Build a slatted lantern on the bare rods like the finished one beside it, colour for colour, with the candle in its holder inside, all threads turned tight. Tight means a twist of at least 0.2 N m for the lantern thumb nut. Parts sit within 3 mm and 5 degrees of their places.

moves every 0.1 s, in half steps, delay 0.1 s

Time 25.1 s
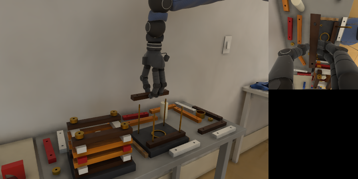C518 R521565441499600501553501415020t500479676i515521678m485521678e622449465

R500496496
R507498486i500485494
R513502475
R514508473
R509512478
R506514485498500499500
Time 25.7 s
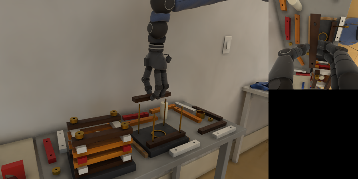C518 R523566438499600501553502415020t500479676i515521678m485521678e623450466

R501514494
R501520498
R502532496
R501546498496500498500e492526507
R498558499495500497500
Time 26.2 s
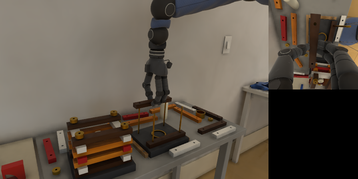C518 R523572436499600500553501415020t500479676i515521678m485521678e622454467

R498570499496500498500
R501580498
R501578498e485544508
R499570497t500514495i500488496m500488496
R499548497t500505499i500496499m500496499
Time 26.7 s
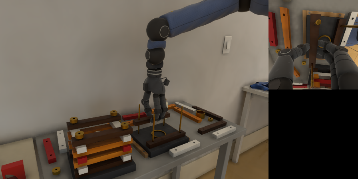C518 R523594436501600497553497415020t500479676i515521678m485521678e616466469

R502530496t500499500i500501500m500501500
R501512498t500498500i500502500m500502500
Rt500497500i500503500m500503500
Rt500497499i500504500m500504500
hold
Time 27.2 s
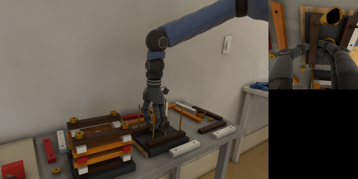C518 R523600436501600498553497415025t500475677i515523678m485523678e615469470

Ri500503500m500503500
R499496497
R501482498
R503464499t500495500i500505500m500505500
R510438503t500487501i500513500m500513500
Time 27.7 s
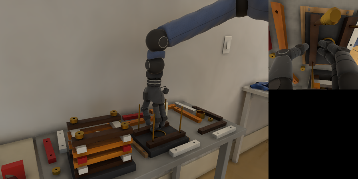C518 R523599436501600498553497415031t500473676i515527678m485526678e615468470

R517416506t500487501e534456495
R523402512500498500500e544448493
R529398517e553452494
R534400522501498498500
R543410526501498498500t500499500e561458491
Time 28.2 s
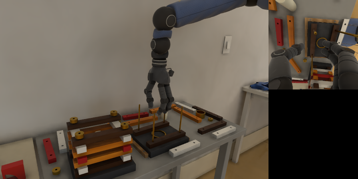C518 R528578440500600498554498416056t500460677i515539678m485539678e627456468

R559442539501496498500e573454488
R574476552501496498500e584478494
R583510557501496498500e587512502
R582532556501496498500e587532506
R578544554503496499500e576542505
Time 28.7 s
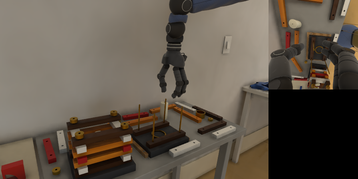C518 R545566452500600498556498417057t500459677i515539678m485539678e648450466

R574548552503496499500e576550505
R574550549502496501500e577560504
R576550548502496501500
R577550551503496499500
R575550550503496499500
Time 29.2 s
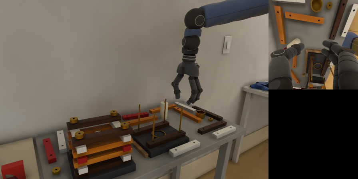C518 R566580466500600499560499420058t500459677i515539678m485539678e669463467

R575550550
R575548550503496499500e565536487
R572546548
R563542544502496501500
R547530531
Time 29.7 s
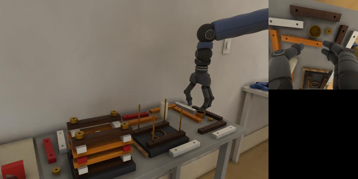C518 R586594480500600499563499422058t500459677i515539678m485539678e687474464

R532518521
R516506508503500499500
R504500500
hold
hold
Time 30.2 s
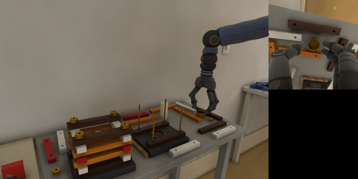C518 R594600486499600500564500423058t500459677i515539678m485539678e694478462

R497506496
R496514495
R496520495e495520504
R497522496t500504500i500496500m500496500e498530504
R500522496t500505500m500495500e501524503
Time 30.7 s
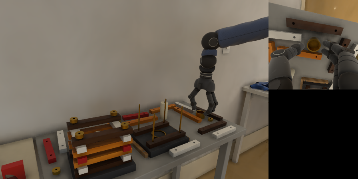C518 R593603486500600500564500423058t500459677i515539678m485539678e692480463

R499516497t500505500i500495500
R499506497t500505500i500495500m500495500
Rt500505500i500495500m500495500
Rt500501500i500500501m500499500
Rt500505498i500496499m500496499
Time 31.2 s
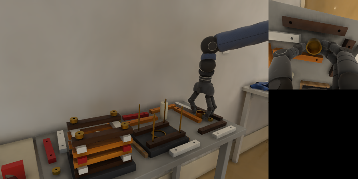C518 R593607485500600500564500423045t500466677i515534678m485533678e692483463

R499494497t500510497i500492498m500493498
R499480497t500513496i500490497m500491497
R495462493500496500500t500512497m500491498
R477444475500486500500t500513497i500490498m500490498
R458434456501474498500t500512497
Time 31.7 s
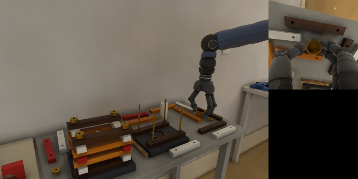C518 R592602484499600500566500425041t500468676i515532677m485531677e692482463

R440432442501466498500e455464513
R433434434500462500500t500510497i500491498m500491498e446460513
R431434433500460500500i500492498m500492498e446462513
R434434432498460499500t500509498e440458512
R434436432498460499500t500508498i500493499m500493499
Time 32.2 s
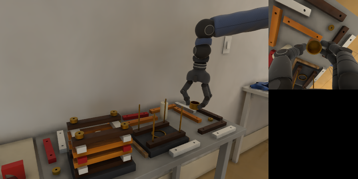C518 R577587471500600501585501447041t500469676i515532678m485531678e681473466

R431436433500460500500
R431434433500460500500
R432436431498460499500t500508498i500494498m500494498e428436499
R430442430498458499500t500507498e423422492
R427446428500458500500t500506499i500495499m500495499e421434491
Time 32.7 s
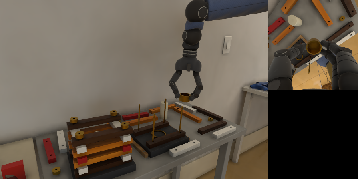C518 R559570453500600501598500483041t500468676i515532678m485531678e662459467

R425466423499456502500e416456493
R422486424497454501500t500508498i500494499m500494499e408472495
R425516427498456499500t500508498e402492499
R431546433499460502500i500493499e403510500
R448572448499468502500i500494499
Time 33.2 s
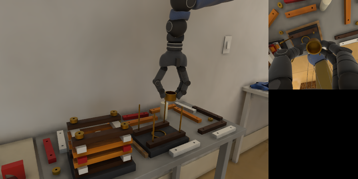C518 R536566432501600500596499528041t500468676i515532678m485531678e630446465

R466590462499478502500t500507499
R481598479499488502500t500506499m500495499
R495594493i500495499
R501572498t500505498i500496499m500496499
R503548499
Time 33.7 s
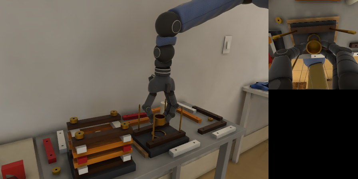C518 R529588425501600500591499542041t500468677i515532678m485531678e617457467

R501522498t500504499i500497499m500497499
Rt500505499i500496499m500496499
Rt500507499i500495499m500495499
Rt500508498i500494499m500494499
R501498498
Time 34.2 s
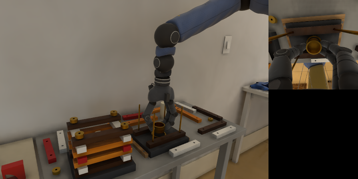C518 R529595425500600500591500542042t500468677i515532678m485531678e616462468

R504506497t500506498i500495499m500495499
R504512497
R501512498t500505499i500496499m500496499
R499510497
R499508497
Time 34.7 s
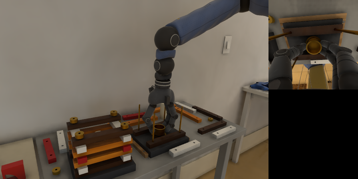C518 R530598425500600500591500542042t500468677i515532678m485531678e616464469

R501508498
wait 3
R499498497t500504499i500497499m500497499
Rt500501500i500499500m500499500
Rt500499500i500501500m500501500
Rt500498500i500502500m500502500
Rt500496500i500503500m500503500
Rt500495500i500504500m500504500
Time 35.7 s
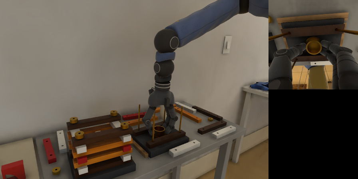C518 R530600425500600500591500542044t500466677i515534678m485533678e615465469

Rt500495500i500504500m500505500
hold
Rm500502500
hold
R502494496
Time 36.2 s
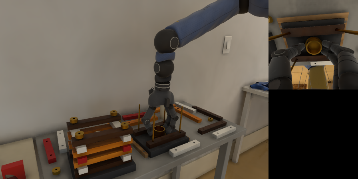C518 R530600425500600500591500542055t500461677i515538678m485538678e615465469

R502480496
R499462497
R499434497
R499410497
R487398495
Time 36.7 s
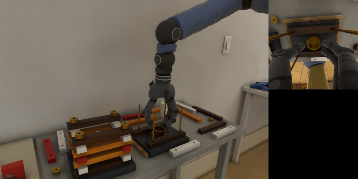C518 R530590425499600500591501542055t500461677i515538678m485538678e618461468

R471396494t500505500i500496500m500496500e496444482
R446406492t500507500i500493500m500493500e469444477
R426422491t500508498i500494499m500494499
R407450488t500503500i500497500m500497500
R397476490t500505500i500495500m500495500
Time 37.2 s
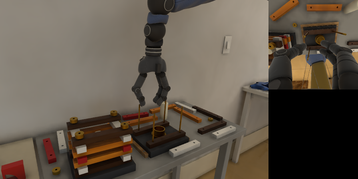C518 R516566424500600500591500542042t500468676i515532678m485532678e613447463

R394496488500498500500
R394504488i500495500m500495500e406504469
R398524488t500510497i500492498m500493498
R403542488t500501500i500499500m500499500
R406552490
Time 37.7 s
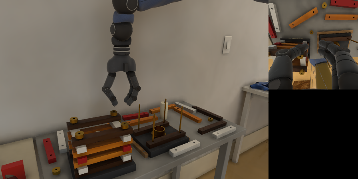C518 R488569422501600499591499542028t500475675i515525677m485525677e587446455

R406554490i500502501
R406554490
R406554490t500499500
R406554490
R408554491e415546452
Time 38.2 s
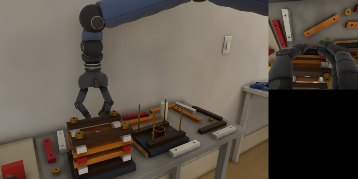C518 R462584420501600499591499542032t500472676i515527678m485527678e563458446

R407554493
R408554491503498504500
R412552491
R419546492
R438536493
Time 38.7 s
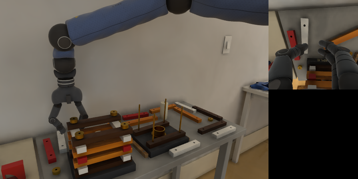C518 R437598418501600499590500543032t500472676i515527678m485527678e540470431

R460524495
R482510500
hold
hold
R501498498500500500500
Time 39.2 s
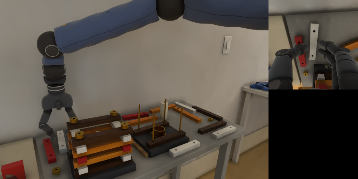C518 R429603417500600500590500543032t500472676i515527678m485527678e532476423

hold
hold
hold
hold
R504498497
hold
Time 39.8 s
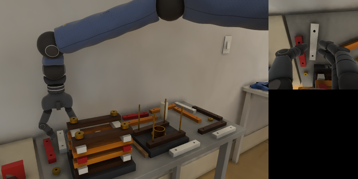C518 R429603417500600500590500543032t500472676i515527678m485527678e532476423

hold
hold
R501508498
R504520497t500504500i500496500m500496500
R504524497i500495500
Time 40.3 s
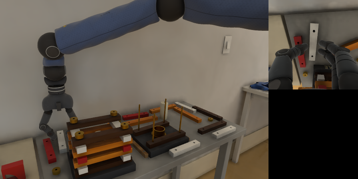C518 R429605417500600500590500543031t500472676i515526678m485526678e532478423

R501520498t500504500i500495500m500496500
R499510497t500499500i500495500m500496500
Ri500496500m500496500
Rt500501500i500499500m500501500
Rt500513496i500493497m500493497
